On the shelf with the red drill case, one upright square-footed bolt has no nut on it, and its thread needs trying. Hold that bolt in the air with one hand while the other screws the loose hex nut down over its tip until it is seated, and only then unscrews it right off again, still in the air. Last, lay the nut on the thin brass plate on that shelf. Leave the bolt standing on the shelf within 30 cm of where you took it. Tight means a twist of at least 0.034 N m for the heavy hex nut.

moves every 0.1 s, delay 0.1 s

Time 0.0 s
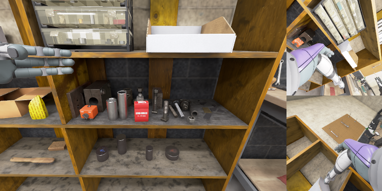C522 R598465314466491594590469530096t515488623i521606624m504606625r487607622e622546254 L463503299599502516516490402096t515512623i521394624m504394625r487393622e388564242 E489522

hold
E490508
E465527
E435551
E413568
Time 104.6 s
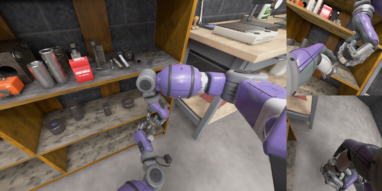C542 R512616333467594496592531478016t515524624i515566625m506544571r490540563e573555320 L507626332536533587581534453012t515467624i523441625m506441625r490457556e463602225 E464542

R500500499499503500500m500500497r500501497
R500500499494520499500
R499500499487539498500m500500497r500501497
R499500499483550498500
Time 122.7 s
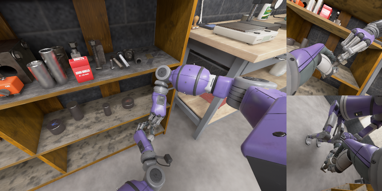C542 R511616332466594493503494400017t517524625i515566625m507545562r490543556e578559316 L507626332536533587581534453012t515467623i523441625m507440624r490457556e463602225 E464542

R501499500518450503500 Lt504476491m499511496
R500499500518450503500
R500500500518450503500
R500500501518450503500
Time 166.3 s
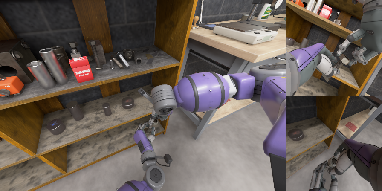C542 R513615333467594494562526574032t515515624i515579625m506544574r490540566e586548315 L507626332536533587581535453013t515474624i523445626m507446626r489456555e463602225 E464542

R500500500488536498500
R499500500483549497500
R499500500482552496500e474508511
R500499499481552496500
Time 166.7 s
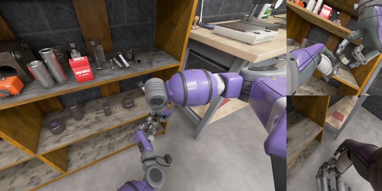C542 R513615333467594494587533537032t515515624i515579625m506544574r490540566e580552318 L507626332536533587581535453013t515474624i523445626m507446626r489456555e463602225 E464542

R500499500481552496500
R500500499482551497500
R500500499483551497500
R500500499483551497500
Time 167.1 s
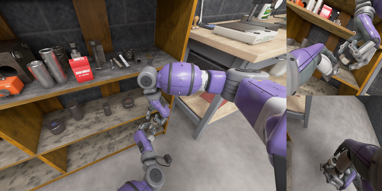C542 R513615333467594494587528460032t515515624i515579625m506544574r490540566e573554320 L507626332536533587581534453013t515474624i523445626m507446626r489456555e463602225 E464542

R500500500482552497500
R500500500482552497500
R500500500482552497500
R500500499482552497500
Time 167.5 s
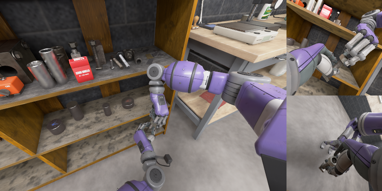C542 R513615333467594494546510412032t515515624i515579625m506544574r490540566e575556318 L507626332536533587581534453013t515474624i523445626m507446626r489456555e463602225 E464542

R500500499482552497500e527493488
R500500500482552497500
R500500500483551497500
R501500499488535498500
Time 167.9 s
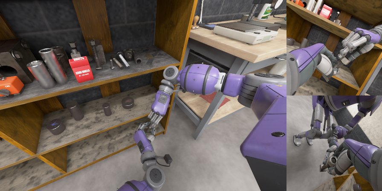C542 R513615333468594494464482408032t515515624i515579625m506544574r490540566e586554313 L507626332536533587581535453013t515474624i523445626m507446626r489456555e463602225 E464542

hold
R500500499
Li498514494m498512494
R500500499500500500500
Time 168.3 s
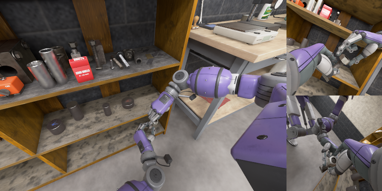C542 R513615333468594494438474426032t515515624i515579625m506544574r490540566e591551310 L507626332536533587581535453013t515474624i523445626m507446626r489456555e463602225 E464542

hold
Rt500505500i500495500 Li496512495m500510495
hold
Rt500505500i500495500
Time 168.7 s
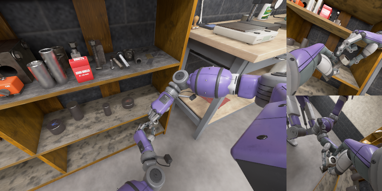C542 R513615333468594494438474426030t515515624i515578625m506544574r490540566e592551310 L507626332536533587581535453013t515474624i525446626m505446626r489456555e463602225 E464542

Rt500504500i500495500 Li497514494m500511494
Rt500504500i500495500
Rt500504500i500495500
Rt500504500i500495500
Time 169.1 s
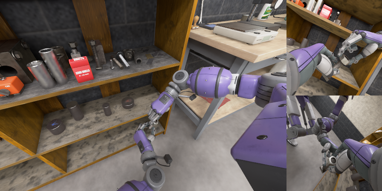C542 R513615333468594494438474426021t515521624i515572626m506544574r490540566e592551310 L507626332536533587581535453013t515474624i524446626m506446626r489456555e463602225 E464542

Rt500504500i500494500
Rt500499500i500497500
Rt500504499i500495499m500500499
Rt500509498i501492498m500500497r500501498
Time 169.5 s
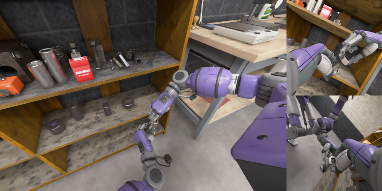C542 R513615333468594494438474426018t515523625i515568626m506544574r490540566e592551310 L507626332536533587581535453013t515474624i524446626m506446626r489456555e463602225 E464542

Rt501513497i502489497r500500497
Rm500500497
Rt501513498i501488497m500500497r500500497
Ri501488497m500500497r500500497
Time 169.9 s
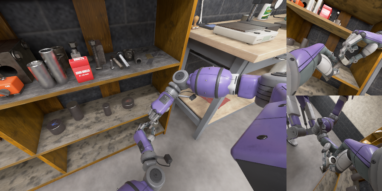C542 R513615333468594494438474426016t515524624i516567626m506544571r490540563e592551310 L507626332536533587581535453013t515474624i524446626m506446626r489456555e463602225 E464542

Rm500500497
R500500500503492501500t501512497m500500497r500501497
R500500499509473502500
R500500500515456503500m500500497r500501497
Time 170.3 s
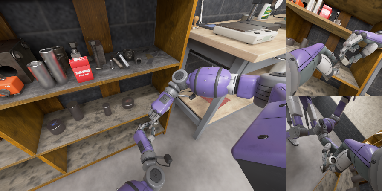C542 R513615333467594494444476421016t515525624i515567625m507544567r490541559e591552310 L507626332536533587581535453013t514474624i524446626m506446626r489456555e463602225 E464542

R500500500518449503500
R500500500518449503500m500500497r500501498
R500500500518448503500e474501513
R500500500518448503500
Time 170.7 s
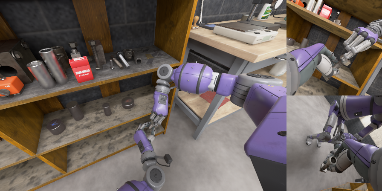C542 R513615332467594494511497401016t515525624i515567626m507544564r490542557e580556316 L507626332536533587581535453013t514474624i524446626m506446626r489456555e463602225 E464542

R501499501518447503500
R500500500518447503500
R500500501518449503500
R500500501519448503500
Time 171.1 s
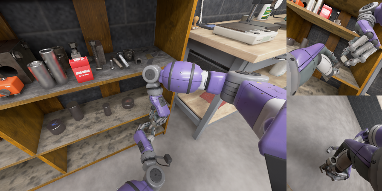C542 R513615333467594493575522437016t515525624i515567626m507544563r490542556e573556319 L507626332536533587581534453013t515474624i524445626m506446625r489456555e463602225 E464542

R500499501518449503500
R500500501518448503500
R500500501518449503500
R499500501518448503500e521488494
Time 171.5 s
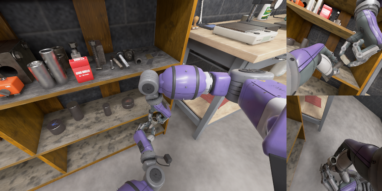C542 R513615333467594494594533511015t515525624i515567626m507544563r490542556e575554319 L507626332536533587581534453013t515474624i524445626m506446625r489456555e463602225 E464542

R499500501518449503500
R499499500515456503500
R500499499508475502500
R500500500503492501500
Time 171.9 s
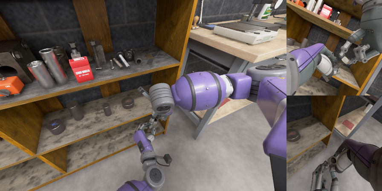C542 R513615333468595494564526572016t515525624i515567626m507544563r490542556e585549316 L507626332536533587581534453013t516474624i524445626m506446625r489456555e463602225 E464542

hold
hold
Rt501507499i501492499m500501500
Rt500501500i500499500m500501500
Rt500499500i500501500m500499500
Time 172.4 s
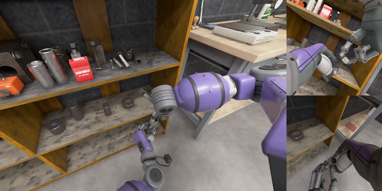C542 R513615333468594494562526574016t515525624i515568626m507544563r490542556e586548315 L507626332536533587581534453013t516474624i524445626m506446625r489456555e463602225 E464542

Rt500499500i500501500m500499500
Rt500498500i500502500
Rt500498500i500502500
Rt501493500i501508500m500500503r500499503
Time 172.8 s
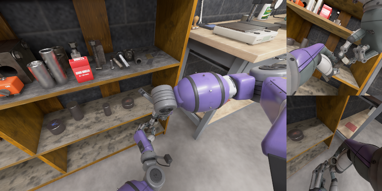C542 R513615333468594494562526574019t514523624i514570626m507544563r490542556e586548315 L507626332536533587581534453013t515474624i524445626m506446625r489456555e463602225 E464542

Rt501492500i501509500m500500506r500499505
Rm500500506r500498506
Rm500500506r500499506
Rm500500505
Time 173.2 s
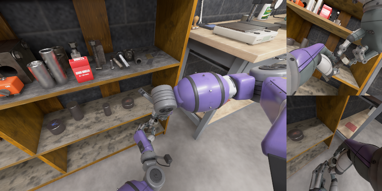C542 R513615333468594494562526574030t515515624i515578626m507543568r490541561e586548315 L507626332536533587581534453013t515474624i524445626m506446625r489456555e463602225 E464542

Rm500500504r500500503
hold
hold
R500500500497508500500
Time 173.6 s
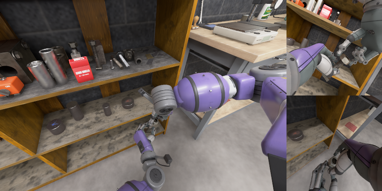C542 R513615333468594494562526574032t515514624i515579626m507543573r490540565e586548315 L507626332536533587581535453013t515474624i524445626m506446625r489456555e463602225 E464542

R500500500490528498500m500500501
R500500500484546497500 Li496515493
R499499499481554496500
R500499499481556496500e477508509
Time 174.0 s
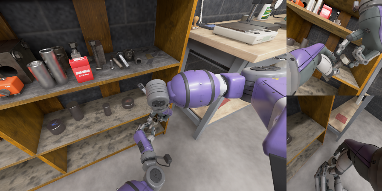C542 R513615333467594494584532545032t515514624i515579626m507543574r490540566e581551317 L507626332536533587581535453013t515474624i524445626m506446625r489456555e463602225 E464542

R499500499481555496500
R500500500481555496500
R500500499481555497500
R500499500481555497500
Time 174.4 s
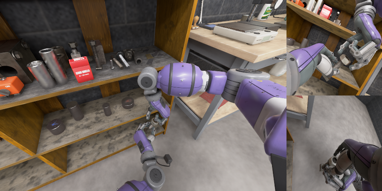C542 R513615333467594494588528462032t515514624i515579626m507543574r490540566e573555320 L507626332536533587581534453013t515474624i524446625m506446625r489456555e463602225 E464542

R500500499481555496500
R500500500481555496500
R500500499481555497500e520498491
R500500500481554497500
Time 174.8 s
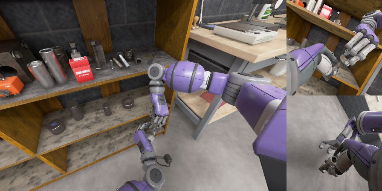C542 R513615333468594494534505406032t515514624i515579626m507543574r490540566e575557318 L507626332536533587581534453013t515474624i524446625m506446625r489456555e463602225 E464542

R500500500481555497500
R500500500481556497500
R500499499481556497500
R500500499481555497500
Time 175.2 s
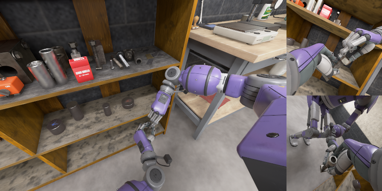C542 R513615333468594494457479412032t515514624i515579626m507543574r490540566e587554312 L507626332536533587581534453013t515474624i524446625m506446625r489456555e463602225 E464542

R500500499481555497500
R500500499482554497500
R500500499482555497500
R501500499484547497500
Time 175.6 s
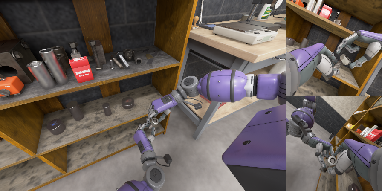C542 R513615333467594493409467476032t515514624i515579626m507543574r490540566e600543305 L507626332536533587581535453013t515474624i524446625m506446625r489456555e463602225 E464542

R501500498490528498500
hold
hold
hold
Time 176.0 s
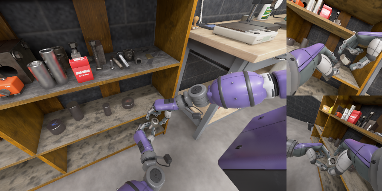C542 R513615333467594493407470522032t515514624i515579626m507543574r490540566e604536302 L507626332536533587581535453013t515474624i524446625m506446625r489456555e463602225 E464542

hold
hold
R499500499
hold
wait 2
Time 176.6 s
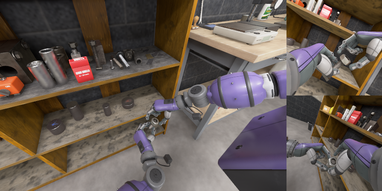C542 R513615333467594494407469521032t515514624i515579626m507543574r490540566e604536302 L507626332536533587581534453013t515474624i524446625m506446625r489456555e463602225 E464542

Rt500505500i500495499
R499500500
Rt500505500i500494500
Rt500504500i500496500
Rt500504500i500496500 Lt506471490i496515493
Rt500504500i500495500
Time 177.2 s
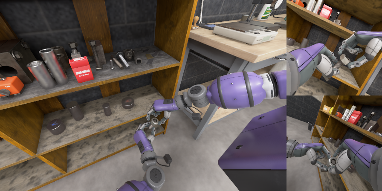C542 R512615333467594493407469521024t515519624i515573625m507543574r490540566e604536302 L507626332536533587581535453013t515474624i524446625m506446625r489456555e463602225 E464542

Rt500499500
Ri500496500
Ri500495500
Ri500495500
